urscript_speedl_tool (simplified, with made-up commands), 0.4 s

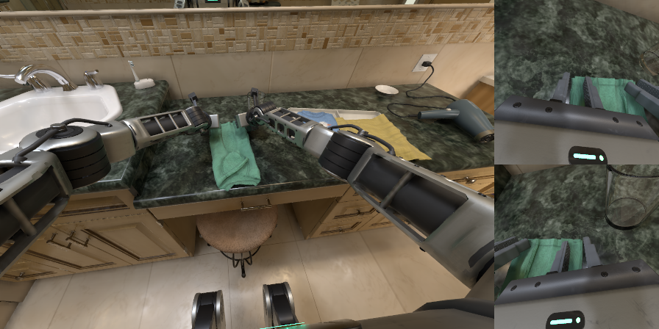R -24 416 622, -39 61 69, 89 6 46, 27. L -153 415 596, 0 64 77, 100 -6 5, 27. Base. Head -6 48. Camera 433, 0 74 67, 100 0 0

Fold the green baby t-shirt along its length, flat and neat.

right: speedl(in_tool([0.002, -0.017, 0.001, 0.01, -0.01, 0.01]), a=5)
right: rq_move(234)
left: speedl(in_tool([-0.002, 0.017, 0.002, 0.00, -0.01, 0.00]), a=5)
left: rq_move(235)
set_base([0.000, 0.000, 0.000])
set_head([0.00, 0.00])
